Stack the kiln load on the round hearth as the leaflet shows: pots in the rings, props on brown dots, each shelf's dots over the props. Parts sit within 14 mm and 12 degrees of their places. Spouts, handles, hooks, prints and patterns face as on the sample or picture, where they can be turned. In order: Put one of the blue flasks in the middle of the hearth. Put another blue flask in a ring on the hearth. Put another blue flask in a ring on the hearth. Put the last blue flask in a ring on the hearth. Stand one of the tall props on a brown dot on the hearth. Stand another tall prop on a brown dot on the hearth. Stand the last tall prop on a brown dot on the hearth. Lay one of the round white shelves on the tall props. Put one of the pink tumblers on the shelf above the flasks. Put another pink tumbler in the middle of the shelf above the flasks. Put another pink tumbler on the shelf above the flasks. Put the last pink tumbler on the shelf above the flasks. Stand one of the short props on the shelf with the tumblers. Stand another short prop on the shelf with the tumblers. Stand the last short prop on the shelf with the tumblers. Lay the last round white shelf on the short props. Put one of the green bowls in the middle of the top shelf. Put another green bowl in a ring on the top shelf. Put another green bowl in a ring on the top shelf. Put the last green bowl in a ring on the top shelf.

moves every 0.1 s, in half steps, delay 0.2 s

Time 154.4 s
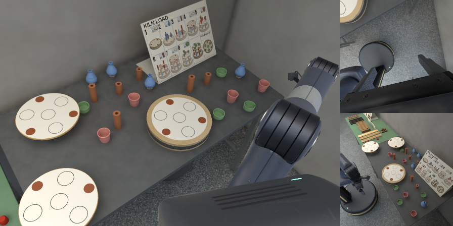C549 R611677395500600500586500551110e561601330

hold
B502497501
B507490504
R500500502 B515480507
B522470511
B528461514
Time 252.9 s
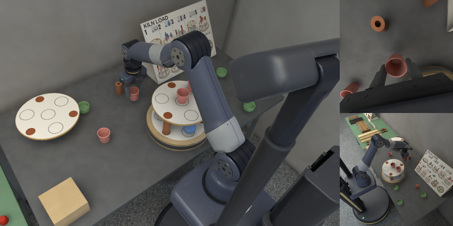C549 R475722472500600500573500568050e524622416

R546406464
R556418452
R566430447
R573442442
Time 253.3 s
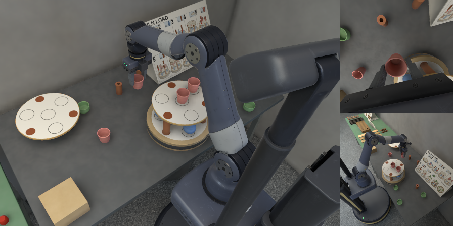C549 R482700466500600500573500568050e533612406

R576454437
R573484440
R564510447
R540526468
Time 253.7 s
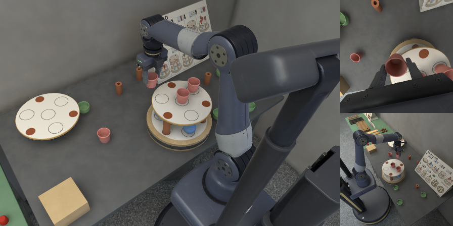C549 R495688455500600500573500568050e547602391

R515526488
R504518497
hold
hold
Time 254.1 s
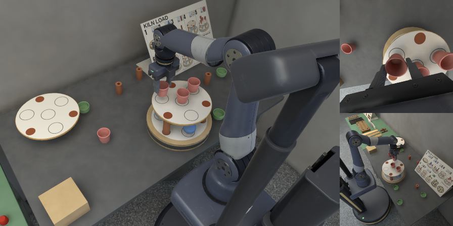C549 R506691446500600500573500568050e552599385

hold
hold
hold
R500500502
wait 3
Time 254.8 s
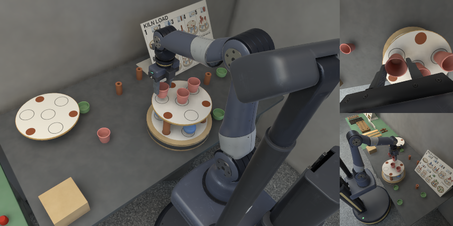C549 R506692446500600500573500568050e552599385

R500508500
R500518500
R502522500
R502520498
R502514498
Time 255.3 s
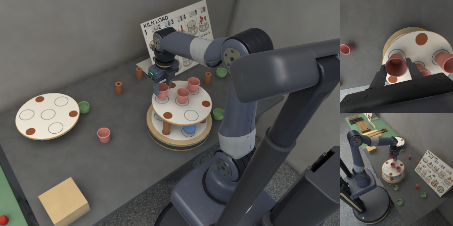C549 R505694446500600500573500568050e551600386

R502508500502500500519
hold
hold
hold
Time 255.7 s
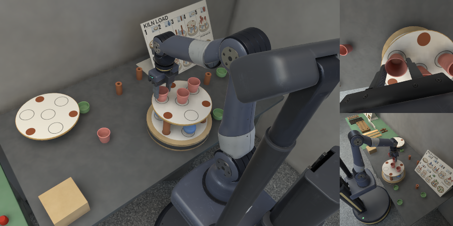C549 R506698446500600501573499568055e551600387

R500496500
R500480500
R500460498500500500506
R487436492
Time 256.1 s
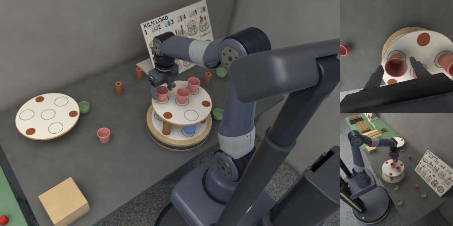C549 R506698446500600501573499568069e551600387

R468426484
R440454472
R418496460
R409530456
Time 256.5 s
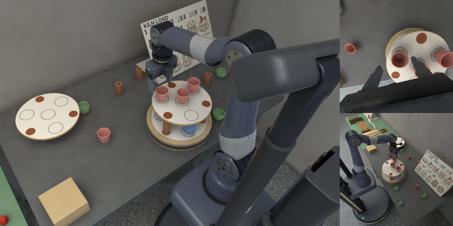C549 R502685445500600501573499568075e553599383

R412546457
R416556459
R420560462
R422566462
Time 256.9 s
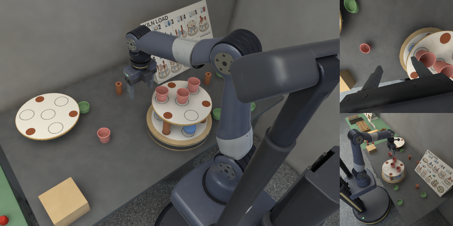C549 R483689436501600501573499568075e544601385

R425570464
R429574465
R433574468
R438576470
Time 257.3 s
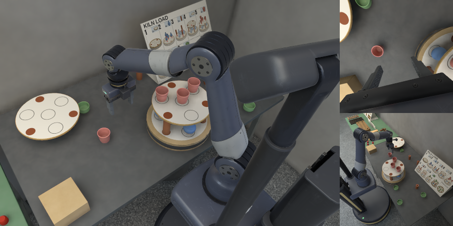C549 R467701428501600501573499568075e530607389

R446574473
R465558482
R483540492
R498518498
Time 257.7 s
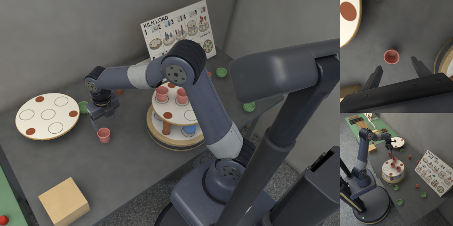C549 R451720421501600501573499568075e515615391

hold
R502498500
R502498500
R502502500
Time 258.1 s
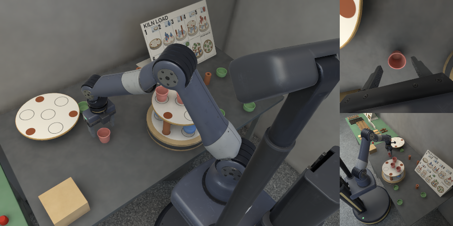C549 R449726420500600501573499568075e511618391

R504520499
R504538499498500500489
R502540500
R502532500
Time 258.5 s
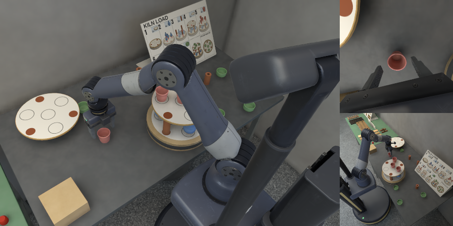C549 R449729420500600501573499568074e511619392

R502516500
hold
hold
R502498500500500502482
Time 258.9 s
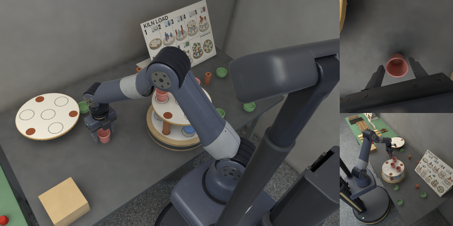C549 R449735420500600500573500568064e508622393

hold
hold
hold
R502496502
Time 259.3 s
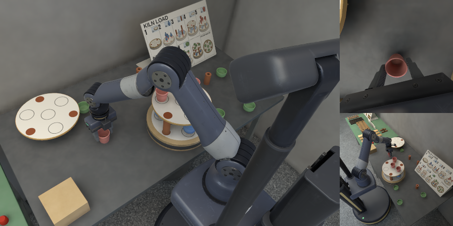C549 R449735420499600500573500568052e508622393

R502484502500500500492
R502466500
R510440501
R520418501500500500504
R539410503
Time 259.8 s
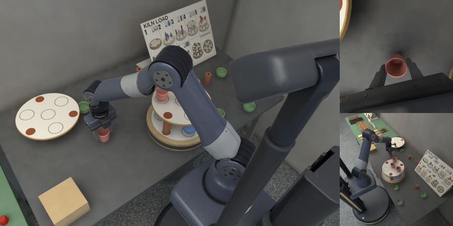C549 R449732420499600500573500568051e509620393

R555410503
R569416505
R579426506
R590436506
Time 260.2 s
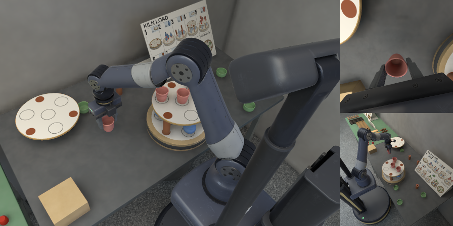C549 R455716420499600500573500568051e522611389

R594446508
R598452507
R600458507
R604464508
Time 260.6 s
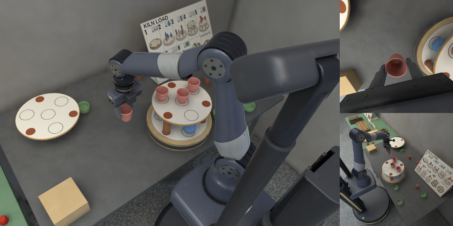C549 R475699422499600500573501568051e540602383

R606470510
R608476510
R608482508
R608488508
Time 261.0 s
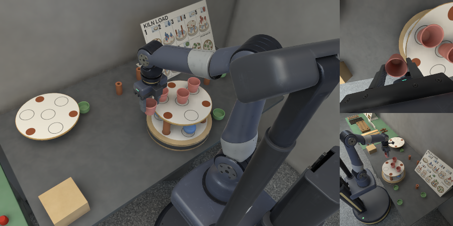C549 R495691423499600500573501568051e557597374

R606494510
R600504509
R588512509
R559518506
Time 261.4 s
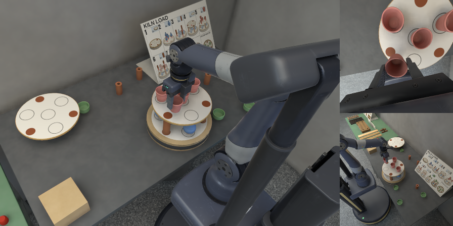C549 R521688425499600500573501568051e569597363

R531520504
R510512503
hold
R500500502
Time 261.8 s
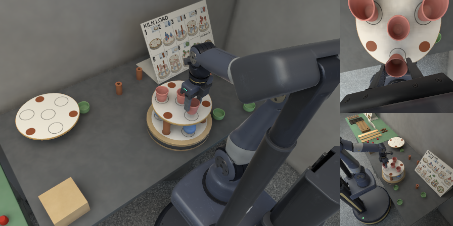C549 R534691426499600500573500568051e570597358

hold
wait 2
R500510500
R500518500
R500522500
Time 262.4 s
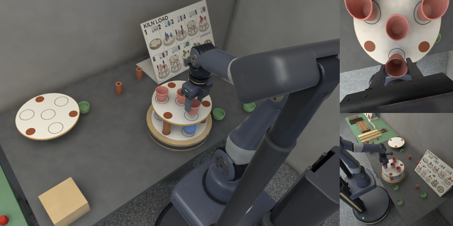C549 R535692426500600500573500568051e570597359

R502520500
R502514502
R500508502502500500518
R500504500
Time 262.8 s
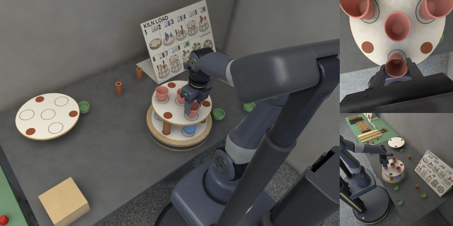C549 R534696426500600500573500568051e569597361

hold
hold
R500498500
R500482500
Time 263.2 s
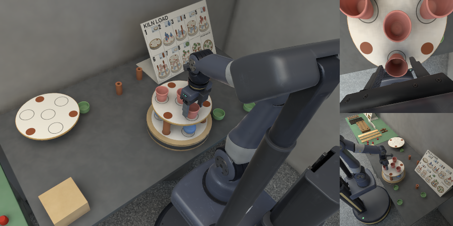C549 R535698426500600501573499568069e569597361

R503464504
R507444521500502500500
R513432541498506500484
R521444568498510500500
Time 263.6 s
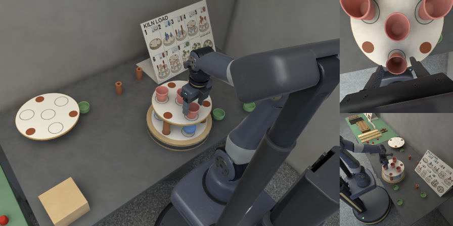C549 R535694426500600501573499568069e570597359

R528466589500512500500
R531486597500512500500
R533496600500512500500
R533504600502512498500
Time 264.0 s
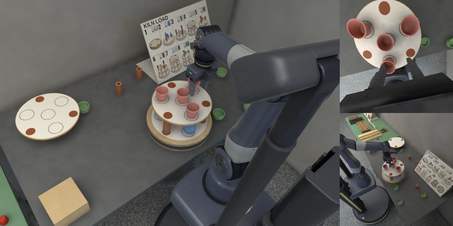C549 R538683437500600500577500564054e566597365

R533510598502512498500
R531516597502512500500
R531522597500512500500
R531528595500510500500
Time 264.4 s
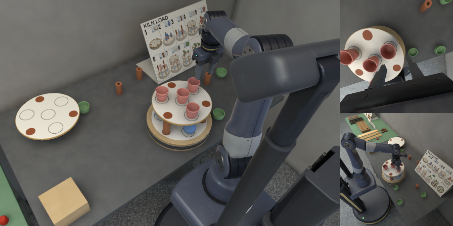C549 R545682459500600500582500557053e562598383

R531534595502510500500
R530538593502512500500
R528542587502512500500
R527552585502512500500
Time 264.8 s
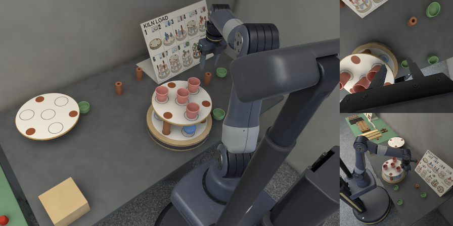C549 R553688483500600500587500548053e562604403

R525560579502512500500
R522568572502512500500
R520576562502512500500
R516582546502510500500
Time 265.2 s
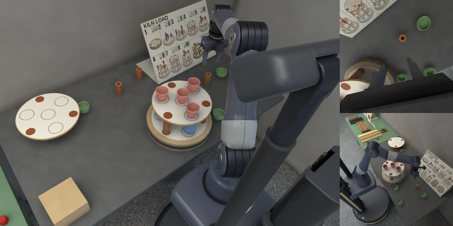C549 R559699502500600500592500540053e563614422

R510582533500508500500
R504564518
R503542506502502500500
R500516498
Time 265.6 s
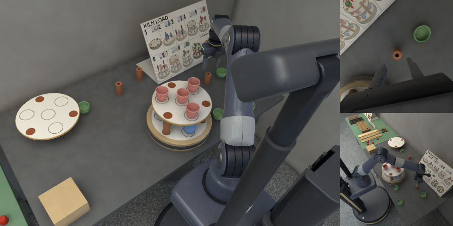C549 R563717513500600500594500533053e564626435

R500502498
R500498498
hold
hold
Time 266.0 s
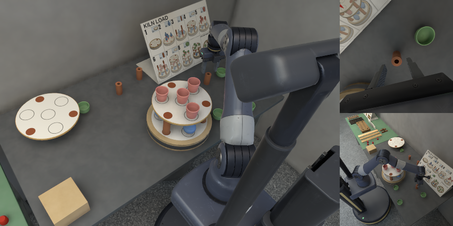C549 R563723514500600500595500532053e564629437

hold
hold
R499498496
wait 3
R500518500
R500542500
R502560498
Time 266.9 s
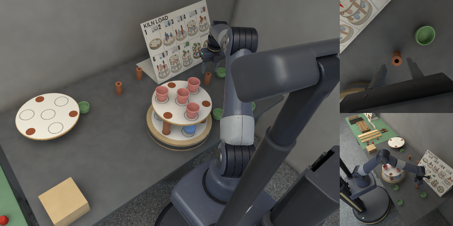C549 R563723514500600501595500532053e564628437

R502562498500500500489
R500548498
R500530498
R500512498
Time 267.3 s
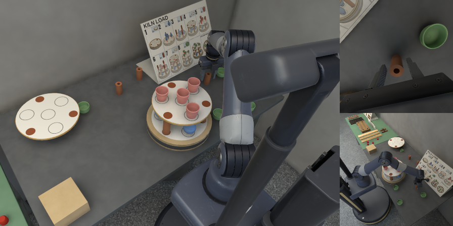C549 R563736514500600500595500532048e564633441

hold
hold
R502498498500500500483
hold
hold
